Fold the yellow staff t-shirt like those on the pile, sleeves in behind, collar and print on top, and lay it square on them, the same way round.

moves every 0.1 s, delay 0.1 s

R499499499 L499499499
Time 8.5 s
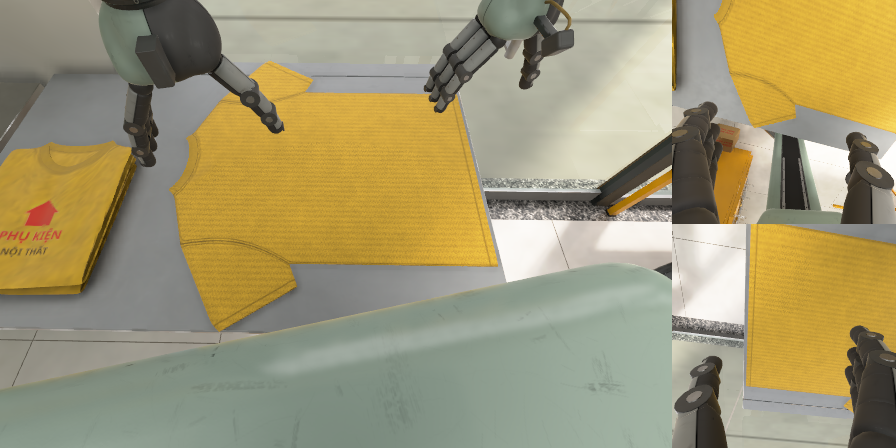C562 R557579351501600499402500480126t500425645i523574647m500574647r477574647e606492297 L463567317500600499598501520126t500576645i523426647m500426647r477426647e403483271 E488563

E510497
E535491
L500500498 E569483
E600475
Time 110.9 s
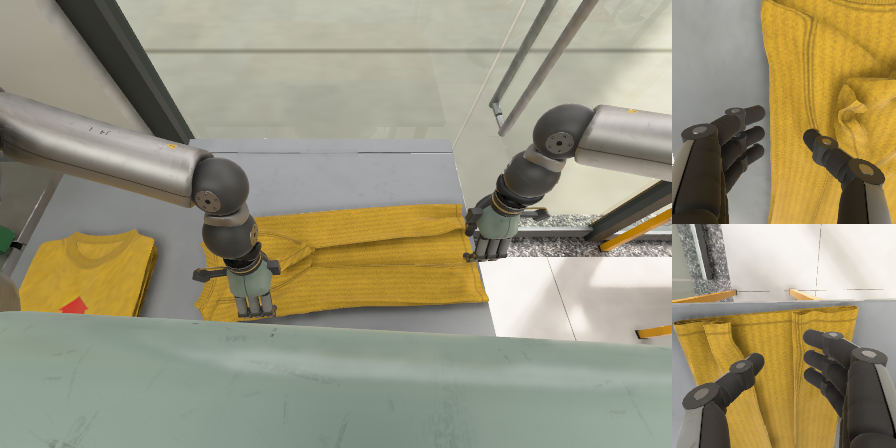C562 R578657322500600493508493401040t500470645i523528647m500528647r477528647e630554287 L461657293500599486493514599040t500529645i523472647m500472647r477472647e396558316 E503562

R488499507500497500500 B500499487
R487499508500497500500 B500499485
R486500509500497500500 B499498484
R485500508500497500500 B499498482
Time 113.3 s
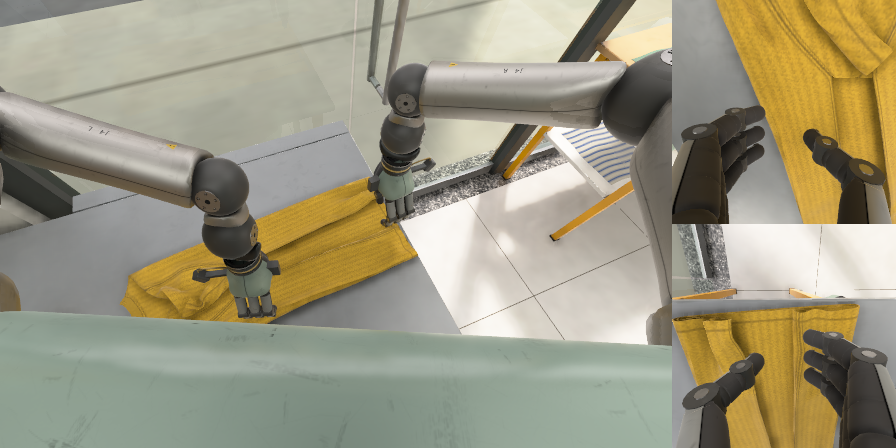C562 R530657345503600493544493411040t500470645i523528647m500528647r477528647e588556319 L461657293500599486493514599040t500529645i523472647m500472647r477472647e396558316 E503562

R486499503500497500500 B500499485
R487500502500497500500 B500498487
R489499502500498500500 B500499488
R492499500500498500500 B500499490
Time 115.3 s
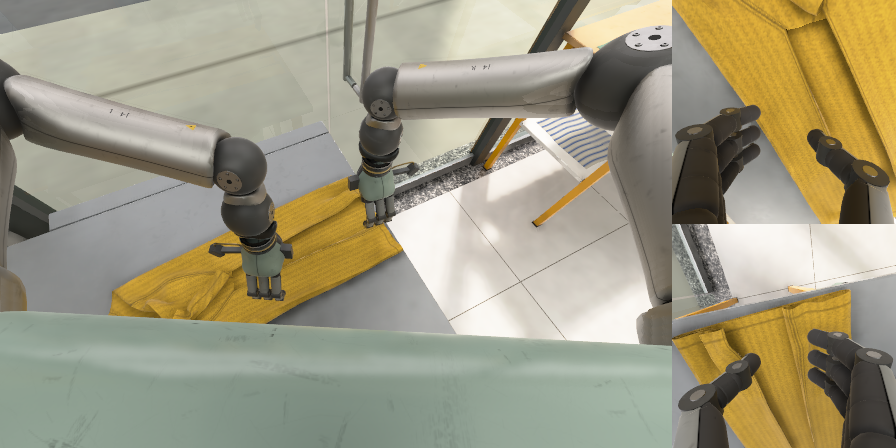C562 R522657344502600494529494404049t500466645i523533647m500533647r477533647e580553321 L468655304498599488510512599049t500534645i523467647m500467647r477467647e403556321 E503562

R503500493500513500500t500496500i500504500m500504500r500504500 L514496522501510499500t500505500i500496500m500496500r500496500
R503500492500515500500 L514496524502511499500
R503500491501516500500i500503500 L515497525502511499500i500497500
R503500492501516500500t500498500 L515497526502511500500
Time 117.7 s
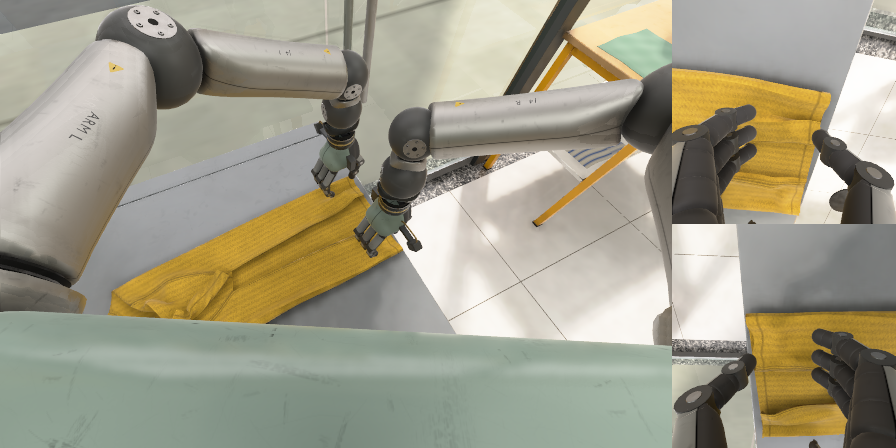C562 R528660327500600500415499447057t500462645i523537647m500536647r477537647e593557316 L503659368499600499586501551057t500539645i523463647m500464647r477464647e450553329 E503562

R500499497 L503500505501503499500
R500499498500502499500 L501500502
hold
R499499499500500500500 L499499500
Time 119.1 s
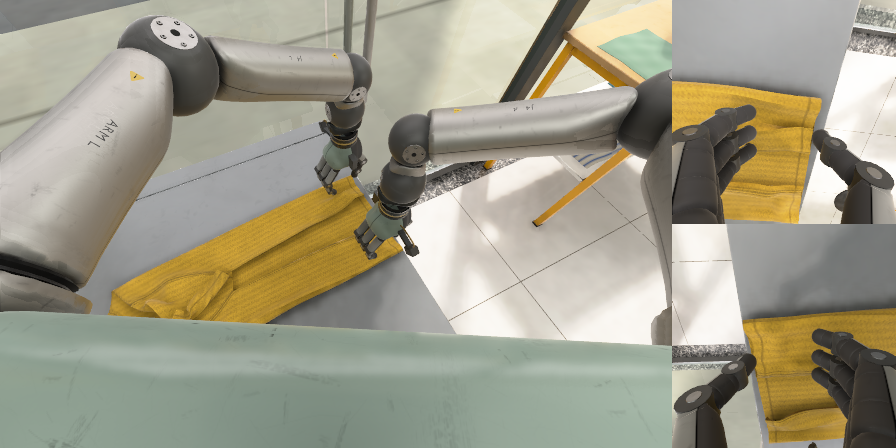C562 R528663326499600500412499452057t500462645i523537647m500536647r477537647e594560316 L504662371499600500588501548057t500539645i523463647m500464647r477464647e454555329 E503562

R499513499499500501500 L498511498
R499513499 L498512498
R500513499 L498512498500500501500
R500513499500500501500 L498511499
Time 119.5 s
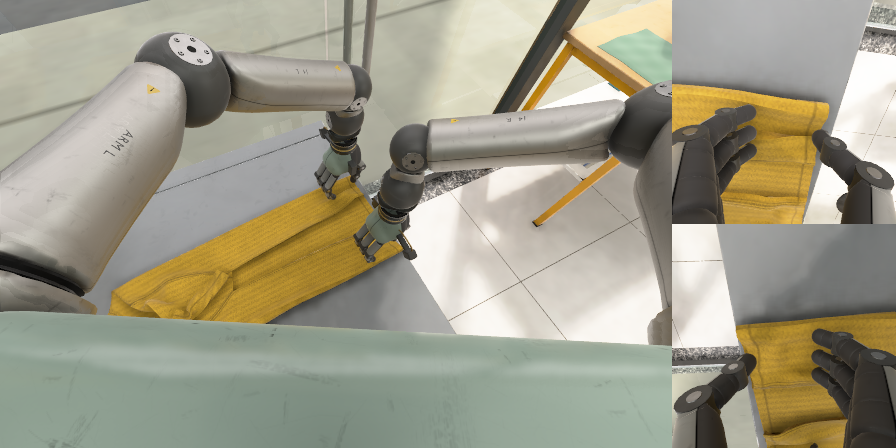C562 R528669326498600499412498452057t500462645i523537647m500536647r477537647e593565315 L503669370498600499588502548057t500539645i523463647m500464647r477464647e457560328 E503562

R500511499 L499510498
R500508499 L499509498
R499506499 L499506499
R499504499 L498504499500500501500
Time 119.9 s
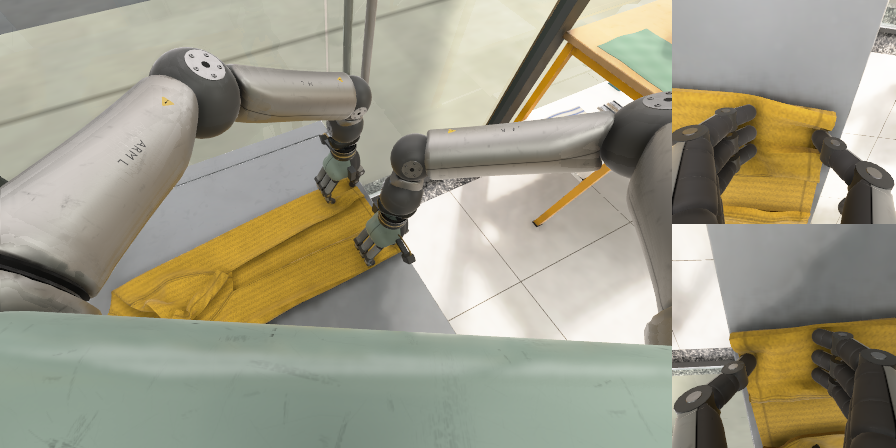C562 R528674326497600499412497452057t500462645i523537647m500536647r477537647e593567315 L503673371497600499588503548057t500539645i523463647m500464647r477464647e459563327 E503562

L498503498
Lr500499500
R500503499499500501500 Lm500499500
hold
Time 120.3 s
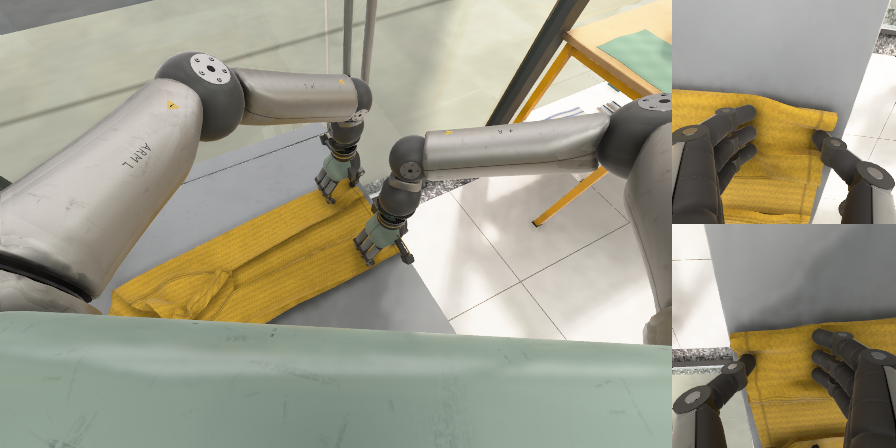C562 R528674327498600499412498452057t500461645i523537647m500536647r477537647e593567315 L503673371497600499587503548058t500539645i523463647m500463647r477464647e460563327 E503562

hold
R499503499t500502500i500498500m500498500r500498500 L497502498t500498500i500501500m500502500r500501500
R498502498t500503500 L497502497t500496500i500502500r500502500
R497502498t500509499i500496499m500496499r500495499 L496502497t500491499i500505500m500504500r500504500
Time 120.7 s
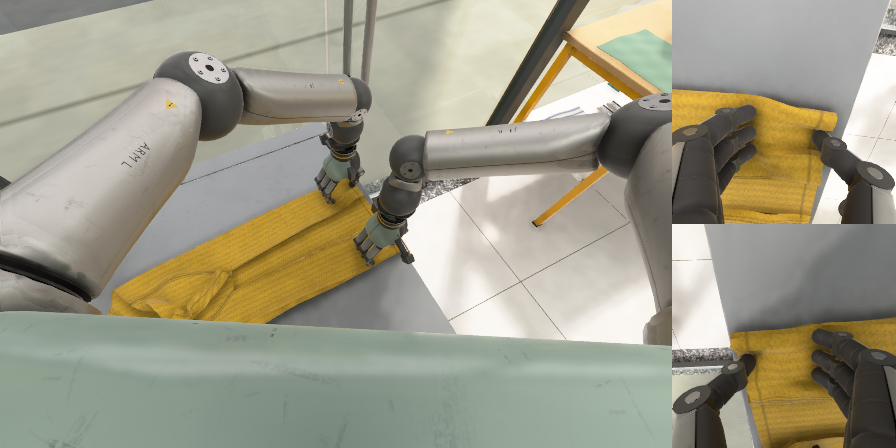C562 R528674327498600499412497452056t500462645i523536647m500536647r477536647e593567315 L503673371497600499587503548057t500539645i523464647m500464647r477464646e459563327 E503562

R497502498t500514498i500493499m500493499r500493499 L496502497t500486498i500507499m500507499r500507499
R497502497t500514498i500493499m500493499r500493499 L496502497t500486498i500507499m500507499r500507499
R497502497t500512498i500493499m500493499r500493499 L496502497t500488498i500508499m500508499r500508499
R497501498t500510498i500493499m500493499r500493499 L496501497t500490498i500507499m500508499r500508499
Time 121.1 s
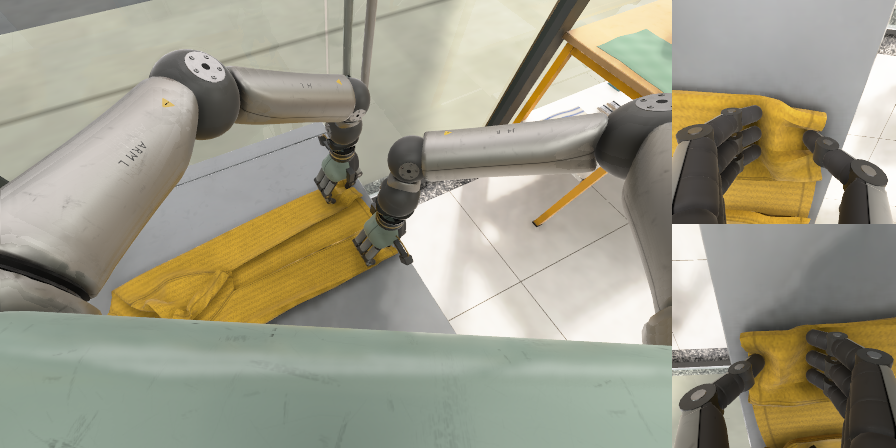C562 R527674326497600499412497452039t500472643i523530646m500529646r477529646e593567315 L502673370497600499587503548040t500527643i523470646m500470646r477470646e458563327 E503562

R497501498t500509499i500494500m500494500r500493500 L497501497t500492498i500507499m500507499r500507499
R498501498t500507499i500494500m500494500r500494500 L498501498t500493499i500507500m500507500r500507500
R498500498t500506500i500495500m500495500r500495500 L498501498t500494499i500506500r500506500
R498500498t500505500i500494500m500494500r500495500 L498500497t500494500i500505500m500506500r500506500
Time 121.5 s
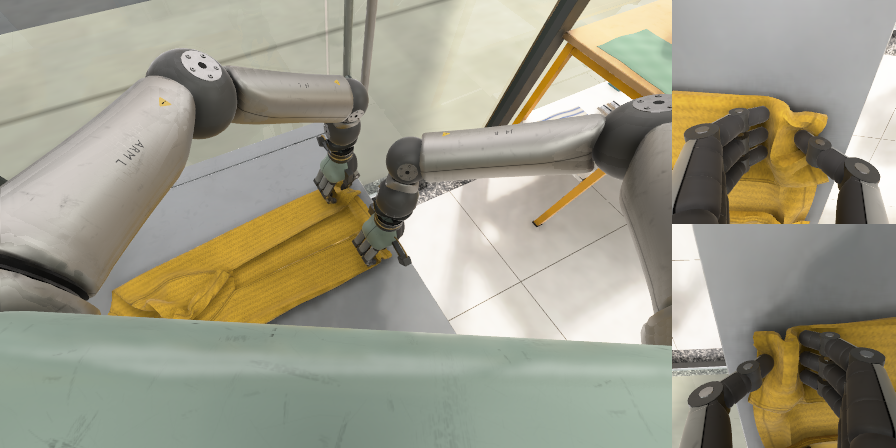C562 R526674325497600498412496452024t500481642i523523645m500523645r477522645e592568315 L501674370496600499587504548024t500519642i523478646m500477645r477477645e457562328 E503562

R498501498t500505500r500495500 L498501497i500505499m500505499
R498501498i500495500m500495500r500495500 L498501498t500496500m500505500r500505500
Rt500504499m500495499r500495499 L498500498t500496500i500504500m500505500r500505500
R498501499t500503500i500496500m500496500 L498501498i500504500
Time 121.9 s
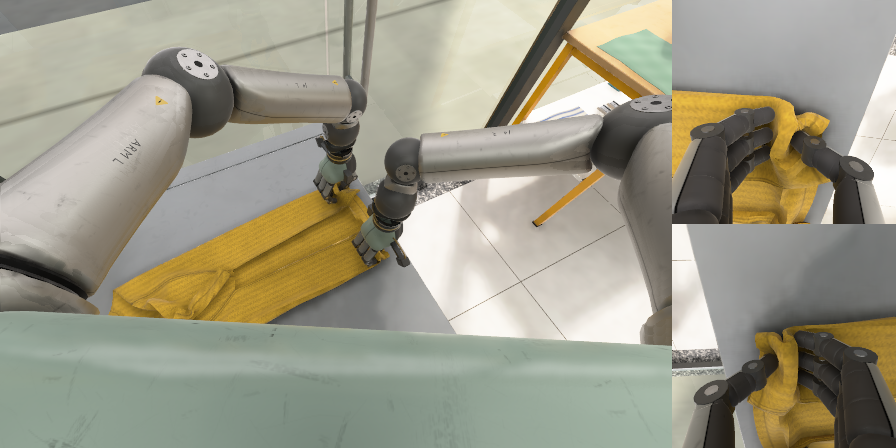C562 R525674325496600498412496452014t500486642i523518645m500518645r477517645e592568315 L500674369496600499588504548015t500514642i523482645m500482645r477482645e456562328 E503562

R498500498t500504500i500496500m500496500r500497500 L498501498t500496499i500504500m500504499r500504500
R498500498t500505499r500497499 L497501498t500496499i500504500m500504500r500504500
Ri500496499m500496499r500496499 L497501498t500496499i500504500m500504500r500504500
R498501498t500506498i500496499m500495499r500496499 L498501498t500495498i500504499m500504499r500504499
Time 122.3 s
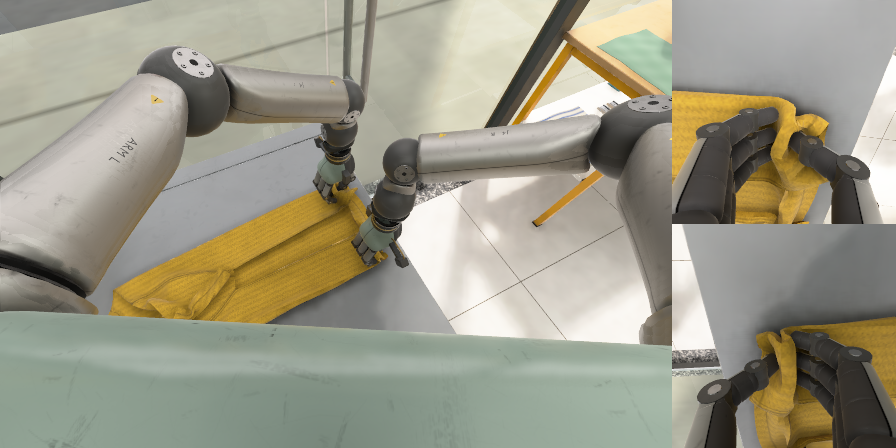C562 R525674325496600498412496452009t500488642i523514645m500515645r477514645e591568316 L499674369496600499588504548009t500511642i523486645m500485645r477486645e455562328 E503562

R498501498r500496500 L498501498t500495499i500504499m500504499r500504499
R498501498 L498501498t500495499m500504499
R497501498i500497500m500496499r500497500 L497501498
Rt500506498 L497501498t500495498i500503499m500504499r500503499
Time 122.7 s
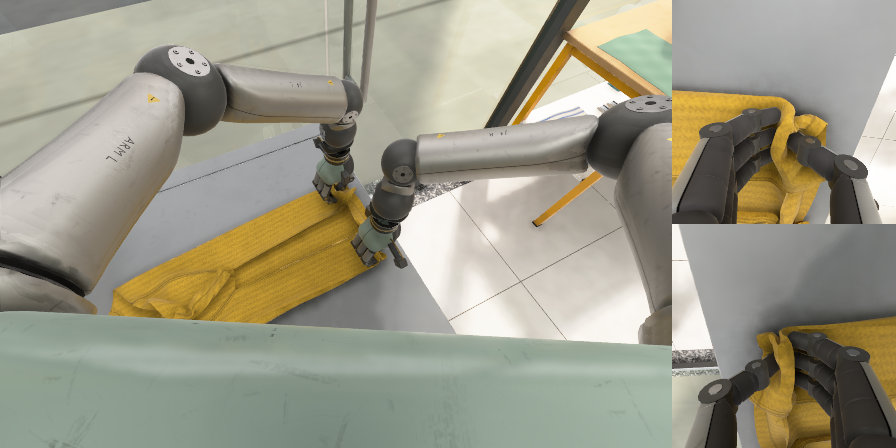C562 R524674324497600498412496452007t500488642i523512645m500513645r477512645e591568316 L499674368496600499588504548005t500510642i523488645m500487645r477488645e454562328 E503562

R498501498m500496499 L497501498m500505499r500503500
R498501497r500497499 L496501498
R497501497t500507498i500498499m500495499 L496501497
Lt500495498i500503500r500502500
